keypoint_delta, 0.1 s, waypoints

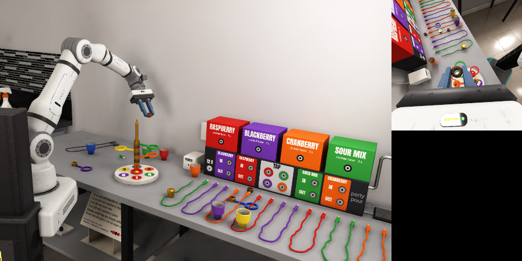R -205 344 1566, 44 74 -50, -75 0 -66, 26. Base. Camera 1518, 1 26 97, 100 -5 0

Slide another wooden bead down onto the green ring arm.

R474489519482501484521500517 B500500500
